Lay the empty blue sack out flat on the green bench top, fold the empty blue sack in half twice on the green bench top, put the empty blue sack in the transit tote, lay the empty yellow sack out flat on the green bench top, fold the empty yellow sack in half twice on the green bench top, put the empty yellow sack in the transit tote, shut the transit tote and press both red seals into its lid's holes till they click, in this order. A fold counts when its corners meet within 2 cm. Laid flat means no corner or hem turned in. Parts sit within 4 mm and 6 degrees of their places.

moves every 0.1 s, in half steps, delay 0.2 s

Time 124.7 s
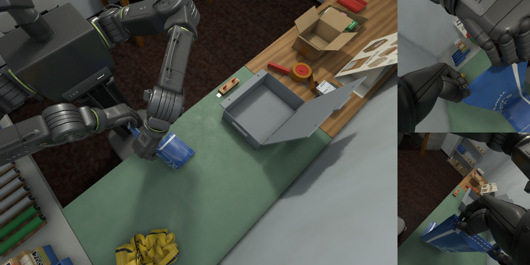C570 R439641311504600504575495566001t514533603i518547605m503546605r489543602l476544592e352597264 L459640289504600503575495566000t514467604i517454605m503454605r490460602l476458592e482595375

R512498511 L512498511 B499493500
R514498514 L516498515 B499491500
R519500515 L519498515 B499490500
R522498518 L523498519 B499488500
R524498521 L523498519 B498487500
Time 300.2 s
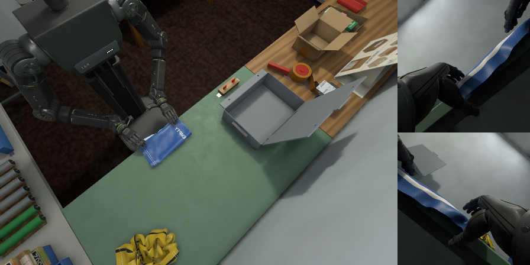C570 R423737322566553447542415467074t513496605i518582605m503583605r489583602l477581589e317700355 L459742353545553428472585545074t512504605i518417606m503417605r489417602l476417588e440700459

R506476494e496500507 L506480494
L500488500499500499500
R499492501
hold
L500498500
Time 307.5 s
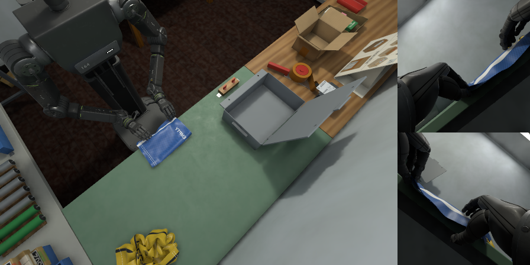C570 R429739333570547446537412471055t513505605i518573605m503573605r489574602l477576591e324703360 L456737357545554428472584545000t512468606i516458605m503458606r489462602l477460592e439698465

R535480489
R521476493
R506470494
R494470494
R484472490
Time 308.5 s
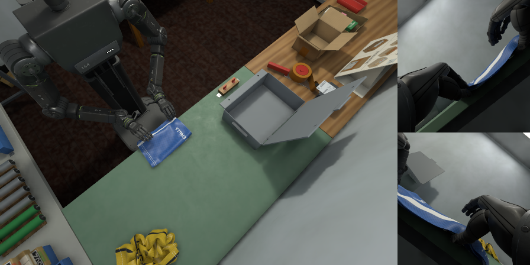C570 R432730329569547446537412471055t513505605i518573605m503573605r489574602l477576591e324703359 L456737357545553428472584545000t512468606i516458605m503458606r489462602l477460592e439698465

R467492471e470486485
R467492471e470486485
R471492475e476488485
Re484492490
R490498493
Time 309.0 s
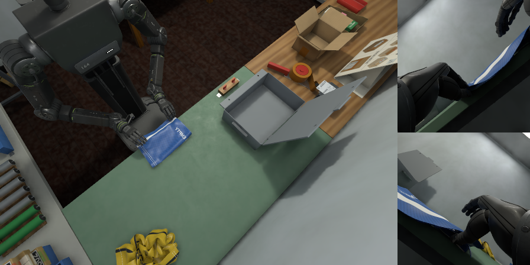C570 R426729323570547446537412471055t513505605i518573605m503573605r489574602l477576591e318700356 L456737357545554428472584545000t512468606i516458605m503458606r489462602l477460592e439698465

hold
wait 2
Rt500502500i500496500m500497500r500497500l500496500
R499500501t500504500i500494500m500495500r500495500l500494500
R496502501t500504500i500494500m500495500
R494502503t500504500i500495500m500495500r500495500l500495500
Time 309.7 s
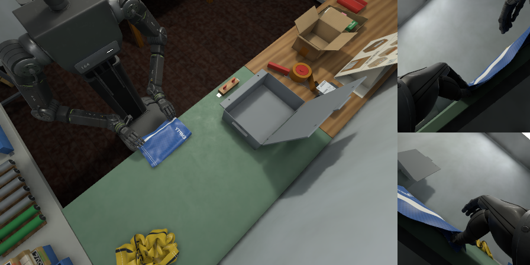C570 R424728321570547446537412471055t513505605i518573605m503573605r489573602l477575592e316699354 L456737357545554428472584545000t512468606i516458605m503458606r489462602l477460592e439698465

R494502503t500504500i500495500m500495500r500495500l500494500
R494502503t500504500i500495500m500495500r500495500l500494500
Rt500504500i500495500m500495500r500495500l500495500
R496504504t500504500i500496500m500495500r500495500l500494500
Rt500504500i500496500m500495500r500495500l500495500
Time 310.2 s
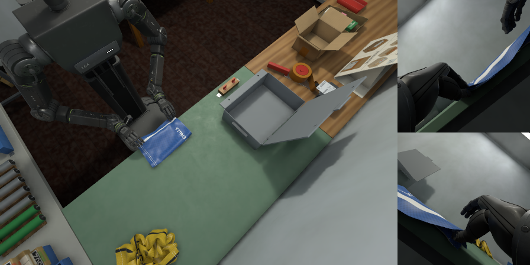C570 R423729322570547446537412471040t513511605i517564605m503565605r489565602l477565592e315699354 L456737357545554428472584545000t512468606i516458605m503458606r489462602l477460592e439698465

R496504504t500505500i500496500m500495500r500495500l500495500
R496504504t500505500i500496500m500495500r500495500l500495500
R494504503t500505500i500496500m500495500r500495500l500495500
R494504503t500505500i500496500m500495500r500495500l500495500
R496504501t500506500i500496500m500495500r500494500l500495500
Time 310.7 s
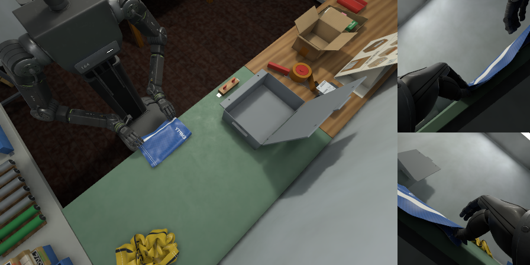C570 R422730322570547446537412471027t513517605i517557605m503557605r489558602l477557592e315699354 L456737357545554428472584545000t512468606i516458605m503458606r489462602l477460592e439698465

R497506503t499506500i500496500m500495500r500494500l500495500
R497506503t499506500i500496500m500495500r500494500l500495500
R497504503t500506500i500496500m500495500r500494500l500495500
R497504503t500506500i500495500m500495500r500494500l500495500
R497504503t500506500i500495500m500495500r500494500l500495500
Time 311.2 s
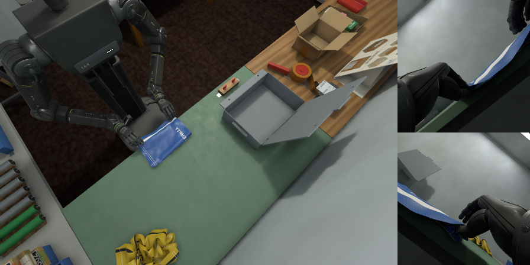C570 R422731323570547446537412471013t512525605i517551605m503550605r489549602l477550592e315699354 L456737357545554428472584545000t512468606i516458605m503458606r489462602l477460592e439698465

R496504504t500506500i500495500m500495500r500494500l500495500
R497504503t500506500i500495500m500495500r500494500l501495500
R497504503t500507500i500495500m500494500
Rt500508499i500494499
Rt500507499i500493498l500499500
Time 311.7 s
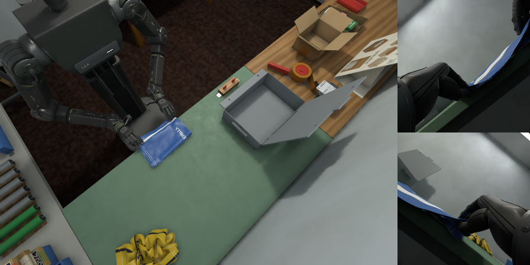C570 R421732323570547446537412471000t513532605i518546606m503543606r489541603l476542592e315699354 L456737357545554428472584545000t512468606i516458605m503458606r489462602l477460592e439698465

R499500501t501512497m501494498
Rt501518495i499491497m501493497
Rt502522493i499490496m501492496
hold
hold
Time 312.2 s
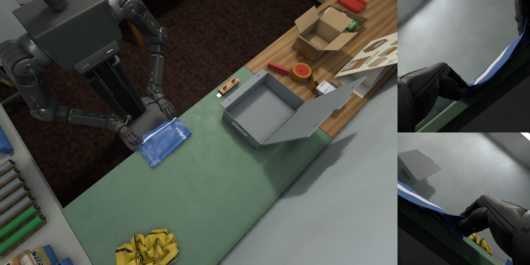C570 R421732323570547446537412471000t512532606i518544606m503542608r489538603l477540592e315699354 L456737357545554428472584545000t512468606i516458605m503458606r489462602l477460592e439698465

hold
R501488496506500511500 L506484497509500506500
R506476491515500522500 L510468490519500512500
R508464489523500531500i497490496 L514452486527500518500
R510460490526500533500 L514444486529500519500
R508456489525500532500 L514440486529500519500
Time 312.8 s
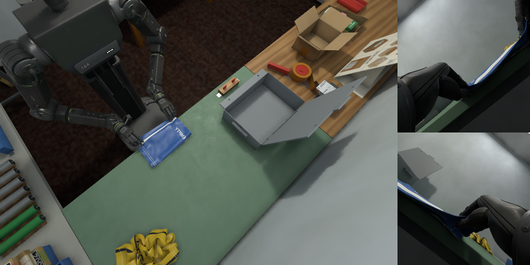C570 R421731323567552447541414468000t513533606i520543606m504542608r489538603l477540592e314699356 L457735357544557431469582549000t512468606i516458605m503458606r489462602l477460592e438698466

R508452489523498531500 L514440486527500518500
R511450488525498529500e504500467 L514442483527502518500
R513458490523496531500 L514448483529502516500
R510474496517496525500 L507464487523504514500
hold
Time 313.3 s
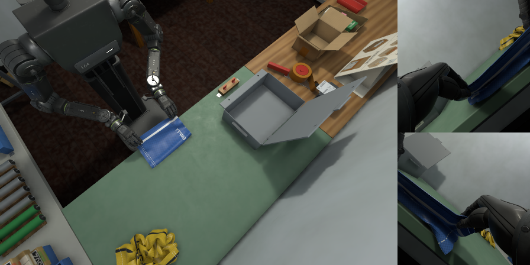C570 R423723320553573458557432454000t512533606i518544606m504542608r489538603l477540592e313699364 L459725354535575444459567563000t512468606i516458605m503458606r489462602l477460592e435698468

hold
L499498501503500500500
R497498503501500501500 L499498501
R497500500
hold
